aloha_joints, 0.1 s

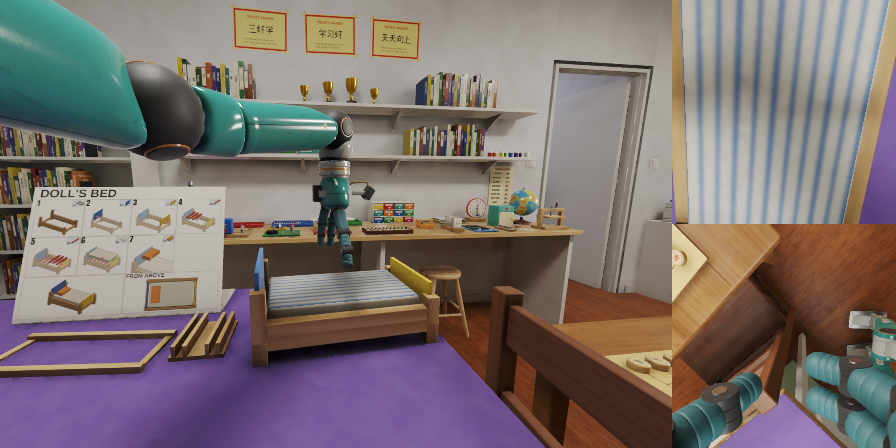R joints 81 90 -45 124 105 -97 -123, 375 -292 1069, 8 0 -100, -100 0 -8, 25, tips 0 -22 145, 12 21 146, -12 21 147. L joints 84 48 -49 43 -107 96 -122, 629 358 941, 0 -1 -100, -66 -75 0, 126, tips 0 89 137, 12 -87 139, -12 -87 138. Torso joints 469. Base. Head 34 9. Camera 184 52 1078, 82 56 -15, 56 -83 0
[1.464, 0.838, -0.854, 0.748, -1.863, 1.682, -2.127, 1.00, 0.000, 0.089, 0.137, 0.012, -0.087, 0.139, -0.012, -0.087, 0.138, 1.408, 1.563, -0.785, 2.169, 1.835, -1.701, -2.144, 0.20, 0.000, -0.022, 0.145, 0.012, 0.021, 0.146, -0.012, 0.021, 0.147, 0.469, 0.000, 0.000, 0.000, 0.598, 0.149]

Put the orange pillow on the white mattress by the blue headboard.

[1.447, 0.892, -0.836, 0.842, -1.847, 1.717, -2.013, 1.00, 0.000, 0.076, 0.145, 0.012, -0.075, 0.146, -0.012, -0.076, 0.145, 1.408, 1.563, -0.785, 2.169, 1.835, -1.701, -2.144, 0.20, 0.000, -0.022, 0.145, 0.012, 0.020, 0.146, -0.012, 0.021, 0.147, 0.469, 0.000, 0.000, 0.000, 0.597, 0.149]
